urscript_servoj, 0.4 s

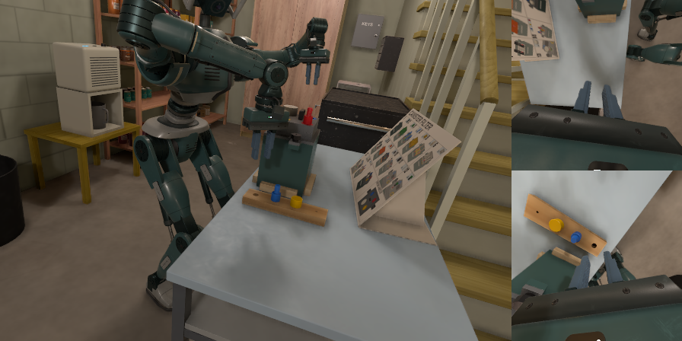R joints 114 48 -119 105 -77 76 82, 455 -231 161, 0 0 -100, -52 -86 0, 27. L joints 107 77 -75 122 -69 102 -39, 350 298 316, 15 -15 -98, -99 -3 -15, 22. Torso joints 342. Base. Camera 817 -896 433, -45 80 -39, 84 53 13
servoj([1.9845, 0.8335, -2.0735, 1.8264, -1.3485, 1.3232, 1.4377]) # right
rq_move(193) # right
servoj([1.8729, 1.3409, -1.3070, 2.1329, -1.2108, 1.7857, -0.6773]) # left
rq_move(204) # left
set_torso([0.342])
set_base([0.000, 0.000, 0.0000])

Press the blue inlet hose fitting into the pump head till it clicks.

servoj([1.8540, 0.7079, -2.0754, 1.6827, -1.3845, 1.2363, 1.4305]) # right
servoj([1.8730, 1.3417, -1.3068, 2.1335, -1.2106, 1.7856, -0.6776]) # left
set_base([0.000, 0.000, -0.0002])
